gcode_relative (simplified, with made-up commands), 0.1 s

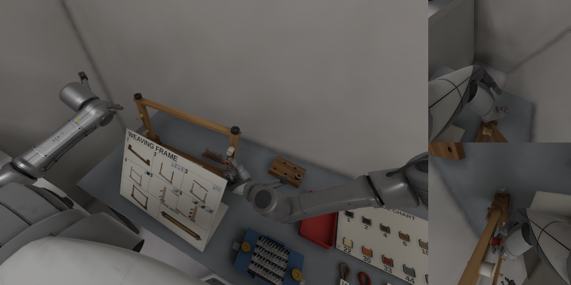R 516 179 166, 57 81 14, -1 17 -98, 7, tips 16 34 134, 17 66 135, 7 49 67, -11 47 60. L 496 698 233, 82 -4 -57, 36 -73 57, 18, tips 15 -27 134, 16 -75 135, 6 -46 79, -11 -44 71. Base. Head 27 48. Camera 124 40 736, 59 31 -74, 46 -89 0

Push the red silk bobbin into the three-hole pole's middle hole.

T1 G91 G1 X0.0 Y0.0 Z0.0 A0.0 B0.0 C0.0 S0.0
T2 G91 G1 X0.0 Y0.0 Z0.0 A0.0 B0.0 C0.0 S18.1
